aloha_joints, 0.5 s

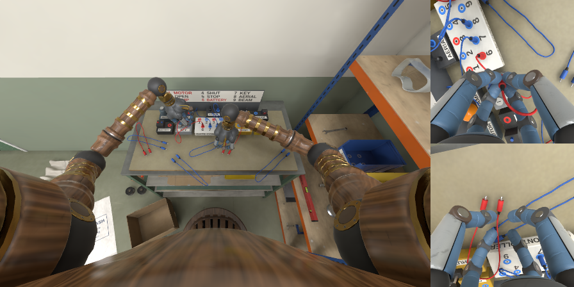R joints 41 48 -95 106 49 -94 30, 570 -53 105, 0 5 -100, 82 57 3, 35, tips 0 -27 179, 27 0 179, 0 27 179, -27 0 179. L joints 52 48 -79 99 64 -90 60, 674 165 181, 2 -34 -94, -94 -33 10, 7, tips 0 13 179, 14 -1 179, 0 -13 179, -13 0 179. Torso joints 572. Base. Head 0 60. Camera 106 3 919, 50 0 -87, 0 -100 0
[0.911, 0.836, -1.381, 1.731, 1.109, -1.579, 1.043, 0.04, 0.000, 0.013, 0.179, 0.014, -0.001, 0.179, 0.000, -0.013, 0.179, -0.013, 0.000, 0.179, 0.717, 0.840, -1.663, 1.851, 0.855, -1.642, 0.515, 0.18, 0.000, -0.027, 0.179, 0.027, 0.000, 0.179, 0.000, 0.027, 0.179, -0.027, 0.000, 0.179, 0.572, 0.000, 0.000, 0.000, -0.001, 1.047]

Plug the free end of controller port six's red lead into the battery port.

[0.834, 0.974, -1.374, 1.511, 0.966, -1.692, 1.302, 0.00, 0.000, -0.009, 0.164, -0.019, 0.000, 0.156, 0.000, 0.018, 0.157, 0.019, 0.001, 0.156, 0.694, 0.843, -1.677, 1.847, 0.835, -1.669, 0.546, 0.18, 0.000, -0.027, 0.179, 0.027, 0.000, 0.179, 0.000, 0.028, 0.179, -0.027, 0.000, 0.180, 0.571, 0.000, 0.000, 0.000, 0.001, 1.048]
